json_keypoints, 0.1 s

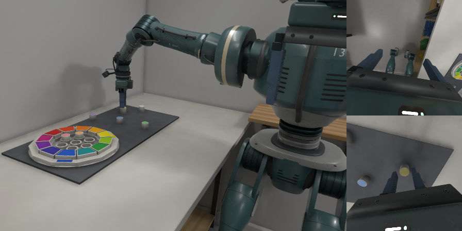R -64 -760 834, 1 2 -100, -85 -52 -2, 37. L 478 51 1126, 0 0 -100, 0 -100 0, 110. Base. Camera 874 62 1215, -82 -48 -32, -52 85 7
{"right": {"points": [-64.7, -763.3, 953.8, -39.3, -745.6, 834.4, -88.1, -775.3, 833.3]}, "left": {"points": [477.7, 51.2, 1246.3, 477.6, -13.8, 1126.3, 477.7, 116.2, 1126.3]}, "base": [0.0, 0.0, 0.000]}

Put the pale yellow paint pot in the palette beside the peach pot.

{"right": {"points": [-65.2, -761.9, 942.8, -39.9, -744.3, 823.3, -88.7, -774.0, 822.3]}}
